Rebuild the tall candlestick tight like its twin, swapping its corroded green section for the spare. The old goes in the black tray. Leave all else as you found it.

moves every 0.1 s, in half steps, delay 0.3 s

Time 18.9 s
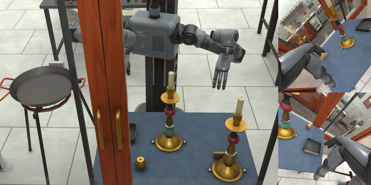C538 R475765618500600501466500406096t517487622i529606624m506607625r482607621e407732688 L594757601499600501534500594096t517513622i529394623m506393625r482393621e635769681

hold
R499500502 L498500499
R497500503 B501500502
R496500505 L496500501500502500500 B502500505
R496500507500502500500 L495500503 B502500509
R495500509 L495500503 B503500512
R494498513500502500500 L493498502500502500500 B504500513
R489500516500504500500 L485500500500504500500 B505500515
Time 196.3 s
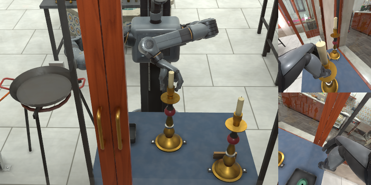C538 R459762558525597497489500401040t517518624i526575625m506575625r487541567e405734659 L529738563499588452400500503040t517482624i526425625m506425624r487460566e580702635

Lt500498500i500501500m500501500
L498500501500502500500t500493500i499506500m500506500e500490506
L502500501500506500500t500489500i499511500m500511500e504484509
L502498501500510500500t500494499i500502500m500502500e509484511
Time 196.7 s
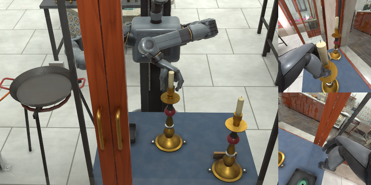C538 R460762558525597497489499401040t517518624i526575625m506575625r487541567e405734659 L530739563499588453400500502040t517482624i526425625m506425624r487460566e580702635

L500500500500514500500t501484495i500506498m500505497r500500498e516486511
L502500499500544500500t503471489i499512496m500510495r500500497
L507500498500586500500t503468487i499516495m500514494r500500497
L509498496499612502500t504468488i498519495m500518494r500500497
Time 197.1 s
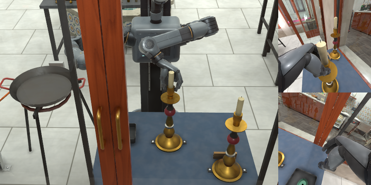C538 R460762558525597497489499401040t517518624i526575625m506575625r487541567e405734659 L530739563497588453400500506031t517477624i526430625m506430625r487460566e581700637

L510498495499620502500r500500497
L506500493500616500500r500500497
L502500494500612500500r500500497e580536540
L502500494499604502500
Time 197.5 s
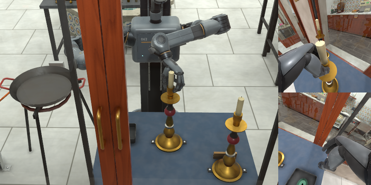C538 R460762558525597497489499401040t517518624i526575625m506575625r487541567e405734659 L529739563473589462418500557027t516473623i526430624m506429623r487459563e600701642

L500498494498594501500r500499498
L498498493498588501500
L496498493498590499500e483562451
L494496492498592499500t505467487r500499499e457588427
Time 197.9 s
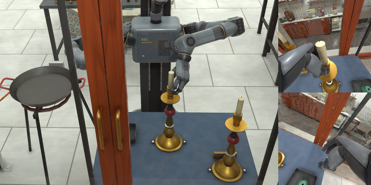C538 R460762558525597497489499401040t517518624i526575625m506575625r487541567e405735659 L530739563454589495487499599027t516474623i526430624m506429624r487459559e618709649

L493498494499590502500e432574426
L493498494499580502500
L493496496500572500500i499516495m500515495r500499499
L492496498501566498500
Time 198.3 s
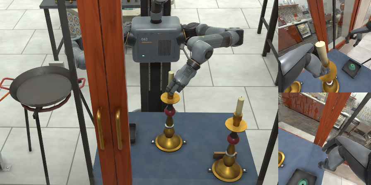C538 R460762558525597497489499401040t517518624i526575625m506575625r487541567e405734659 L530739562458589520543500590027t516474623i526431624m506430624r487458558e615721640

L492496500501546498500
L493496502500520500500t503467487m500513495
hold
hold
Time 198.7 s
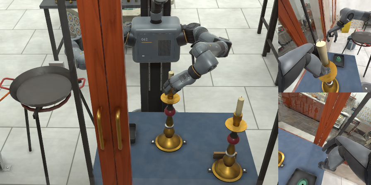C538 R460762558525597497489499401040t517518624i526575625m506575625r487541567e405735659 L530739562475588540586500552027t518475623i526431624m506431624r486457557e595726629

L495496503501498498500t502472490i499512496m500511496
L495496503501496498500t501488497i500505499m500505499
L498496501501492498500t501500500i500499500m500499500
L498496501501482498500t500501500
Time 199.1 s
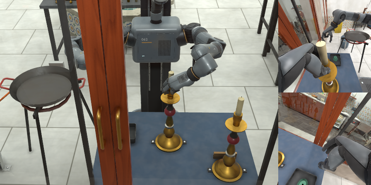C538 R460762558525597497489499401040t517518624i526575625m506575625r487541567e405735659 L530739562481588543592501539027t517475623i526431624m506431624r486457556e590725628

L501498502499458498500t501500500i500498500m500498500
L503500505500436500500t501500500i500497500m500497500e603504540
L504500509500422500500t501501499i500495500m500495500r500500501
L504502509500410500500t501503499r500501504
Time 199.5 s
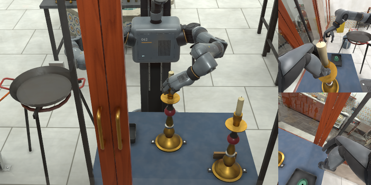C538 R460762558525597497489500401040t517518624i526575625m506575625r487541567e405735659 L529739562478588542589500545032t516479624i526430624m506430624r486457556e594726629

L502502509499406502500t500502500r500501505
L500500508499406502500r500501505
L498500508500406500500r500501505
L495500509500404500500m500500501r500501504e492466506
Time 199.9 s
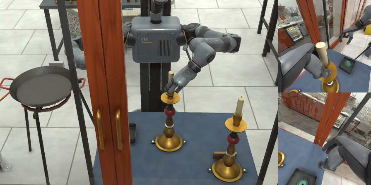C538 R460762558525597497489500401040t517518624i526575625m506575625r487541567e405735659 L530739562461589524551499586039t517481623i526426624m506426624r486457558e615724639

L494500507499402502500r500501504e467466486
L494500505499398502500e441466468
L494500505500398500500
L493498504501398498500
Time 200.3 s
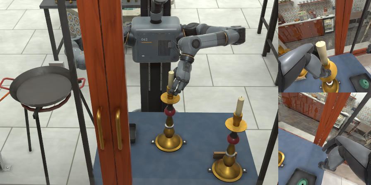C538 R460762558525597497489500401040t517518624i526575625m506575625r487541567e405734659 L530739562454589497493500600041t517482624i526425624m506425624r487459564e620717646

L493500504502398499500e380474455
L491502504502398499500e368454474
L491500504502406499500e366444494
L494496505501444498500e415462505
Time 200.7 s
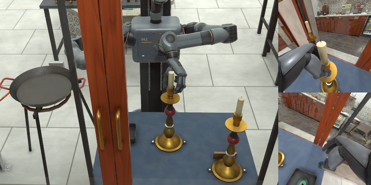C538 R460762558525597497489499401040t517518624i526575625m506575625r487541567e405734659 L530739562471588462421500561041t517482624i526425624m506425625r487459567e604711638

L499496504501480498500
hold
hold
hold
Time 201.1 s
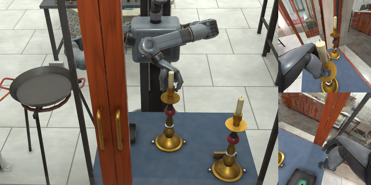C538 R459762558525597497489500401040t517518624i526575625m506575625r487541567e405734659 L529739563498588453400500504041t517482624i526425624m506425625r487459567e581702635

Lt500499500m500501500
L498500501500504500500t500494500i499505500m500507500
L502500501500508500500t500489500i499511500m500511500e508488509
L504500501500512500500t500492499i500503500m500504499r500500499e511482514
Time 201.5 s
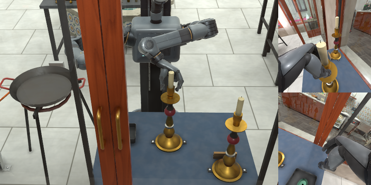C538 R460762558525597497489499401040t517518624i526575625m506575625r487541567e405734659 L530739563499588453400500502041t517482624i526425624m506425625r487459567e580702635

L500498500500520500500t501483495i500506498m500507496r500500497
L502500499500556500500t503470489i499512496m500512494e571490521
L507500498499596502500t503469488i499515496m500515494r500500497
L509498496499616502500t504469488i499518495m500519493r500500497
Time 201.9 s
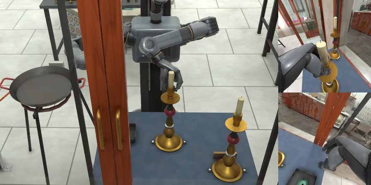C538 R460762558525597497489499401040t517518624i526575625m506575625r487541567e405735659 L530739563497588453400500507031t517477624i526430625m506430625r487459567e581700637

L508498494499618502500r500500497
L504500493500614500500r500500497
L502500494500610500500t504468487m500518494r500500497
L500498494499602502500
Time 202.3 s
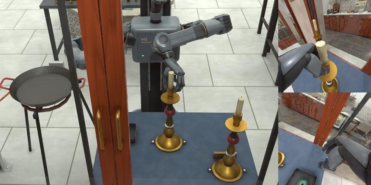C538 R460762558525597497489499401040t517518624i526575625m506575625r487541567e405734659 L529739563471588464422500563028t517474623i526430624m506429624r487459563e603701643

L500498494498594501500r500499498
L496498493498588501500
L493496494498590499500e474566447
L493496494498594499500m500517494r500499499e448590427
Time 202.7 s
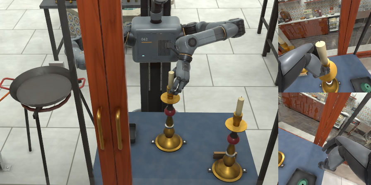C538 R460762558525597497489499401040t517518624i526575625m506575625r487541567e405734659 L530739563454589497492499600027t516474623i526431624m506430624r487459559e619710649

L495498494499590502500e425566428
L493496496500578500500
L492496498501570498500
L492496498500562500500
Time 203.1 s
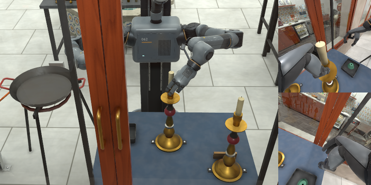C538 R460762558525597497489499401040t517518624i526575625m506575625r487541567e405734659 L530739562461589526555500583027t516475623i525431624m506431624r487458558e614723639

L494496500500538500500
Lt504466487i499514495m500515494
hold
hold
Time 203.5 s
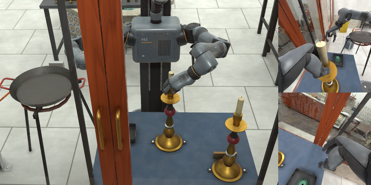C538 R460762558525597497489499401040t517518624i526575625m506575625r487541567e405734659 L530739562479588542590501544027t517476623i525432624m506431624r486458557e594726629

Lt503476493i499510498m500510497
L497496503501496498500t501493498i500503499m500503499
L497496503501492498500t500501500i500499500m500499500
L499496504501484498500t500501500i500499500m500499500
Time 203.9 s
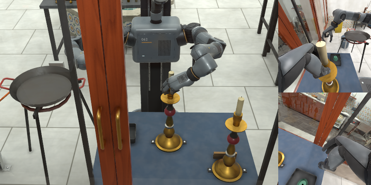C538 R460762558525597497489499401040t517518624i526575625m506575625r487541567e405734659 L530739562481588543592501539028t517476623i525432624m506432624r486458557e591725628

L501496502501458498500t500501500i500498500m500498500
L503500505500434500500t501500500i500497500m500498500e606504543
L504502507500420500500t501503500i500495500m500496500r500501502
L504502507500412500500t501502500r500501505
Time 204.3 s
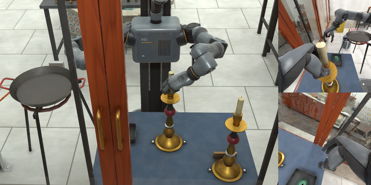C538 R460762558525597497489500401040t517518624i526575625m506575625r487541567e405734659 L529739562480588543590500543032t517479623i526431624m506430624r486458557e594726629

L500500508500408500500m500497500r500501505
L499500510499408502500t499500500r500501506
L497500510499408502500t499499500r500501505
L498500508499402502500
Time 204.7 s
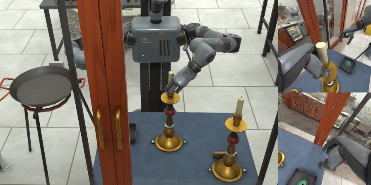C538 R460762558525597497489499401040t517518624i526575625m506575625r487541567e405734659 L530739562463589528559500581038t517482623i526427624m506427624r487458558e615725639

L496500505499398502500e467468486
L494500505500400500500
L493498504500398500500
L493500504500396500500e396468451
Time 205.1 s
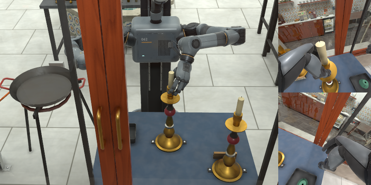C538 R460762558525597497489500401040t517518624i526575625m506575625r487541567e405734659 L530739563454588492483500599040t516482623i526425624m506425624r487460566e620718645

L493500504502396499500
L491500504502398499500e367456472
L491502504502406499500e368444495
L494496505501442498500e413460506
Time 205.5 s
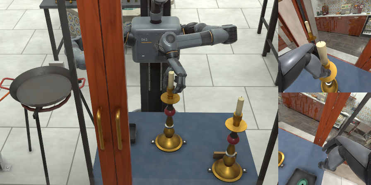C538 R460762558525597497489499401040t517518624i526575625m506575625r487541567e405734659 L530739562470588462421500561040t516482623i526425624m506425624r487460566e604712638

L499496504
hold
Li500500501
hold
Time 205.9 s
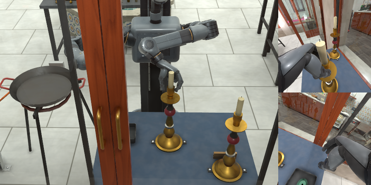C538 R459762558525597497489500401040t517518624i526575625m506575625r487541567e405735659 L529739563498588453400500503040t516482623i526425624m506425624r487460566e581703635

hold
L498500501500502500500t500494500i499505500m500506500
L502500501500506500500t500489500i499506499m500511500e505490506
L502500499500510500500i499506499e507482510
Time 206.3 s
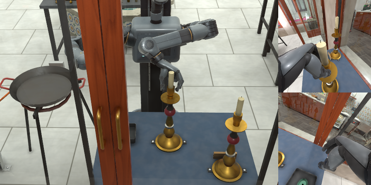C538 R460762558525597497489499401040t517518624i526575625m506575625r487541567e405735659 L530739563499588453400500502040t516482623i526425625m506425624r487460566e580703635

L500498500500512500500t500501500i500501500m500501500e511482512
L502500499500540500500t502486496i499507499m500506497r500500499
L505502497500582500500t503473491i499514497m500512495r500500497
L507500496499610502500t504466487i499519495m500518493
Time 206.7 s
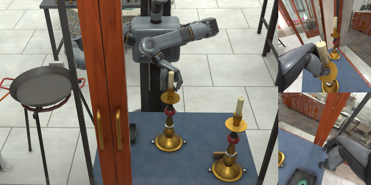C538 R460762558525597497489499401040t517518624i526575625m506575625r487541567e405734659 L530739563497588453400500507030t516477624i526429625m506430625r487460566e581701636

L507500496499618502500m500518493r500500497
L506500495500614500500t504471489i499515495m500516494r500500497
L502500494500612500500t504468487i499517494m500517493r500500497e582536540
L500500494500606500500i499517495r500500497
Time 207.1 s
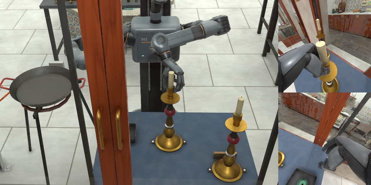C538 R460762558525597497489499401040t517518624i526575625m506575625r487541567e405734659 L529739563474588461417500556028t516474623i526430625m506430624r487460564e600702641

L500500494498596501500t504470489i499516496m500516494r500500497
L498498493498590501500
L494498492500588500500t504472490i499515496m500515495r500499498e482556455
L493496494500592500500t504468488i499517495m500517494e459586432
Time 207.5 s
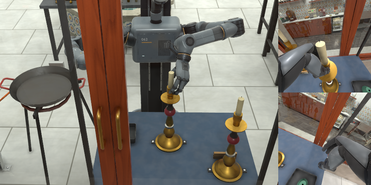C538 R460762558525597497489499401040t517518624i526575625m506575625r487541567e405735659 L530739563454589494485499599027t516474623i526431624m506430624r487460560e618710649

L493498494499592502500i499516495r500499499e432576426
L493498496499584502500t505468488r500499499e416542438
L492496498498574499500m500515494r500499499
L492496498499568498500t504468488i499515495
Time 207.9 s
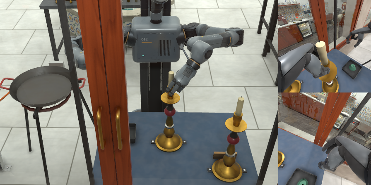C538 R460762558525597497489499401040t517518624i526575625m506575625r487541567e405734659 L530739562458589520541499591028t516475623i526431625m506430624r487459558e616722641

L492496500500548500500
hold
hold
hold
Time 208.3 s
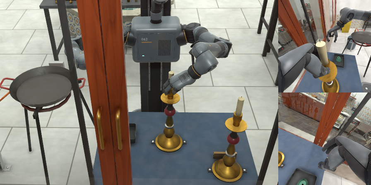C538 R460762558525597497489499401040t517518624i526575625m506575625r487541567e405734659 L530739562478588541588500547027t517475623i526431624m506431624r486458556e596726629

Lt503472491i499512497m500512496
L497496503501496498500t501488497i500505499m500505498
L497496503501490498500t500501500i500499500m500499500
L497496503499482498500t500501500i500499500
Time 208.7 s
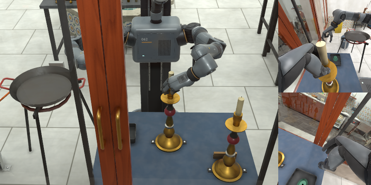C538 R460762558525597497489499401040t517518624i526575625m506575625r487541567e405734659 L530739562481588543592501539027t517476623i525432624m506431624r486458556e591726628

L501498502499460498500t501501500i500498500m500498500
L503500505501436498500t501500500i500497500m500498500e598502541
L504500507500422500500t501502500i500495500m500495500r500500501
L504502507499410502500t501503500m500497500r500501505
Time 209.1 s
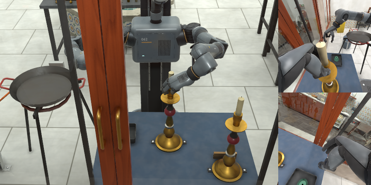C538 R460762558525597497489500401040t517518624i526575625m506575625r487541567e405734659 L529739562478588542589500545032t516479624i526431624m506430624r486458556e595726629

L502502509499406502500t500502500m500498500r500501505
L499500510501408502500r500501505
L497498510501408502500r500501505
L496500507500404500500m500499500r500501505
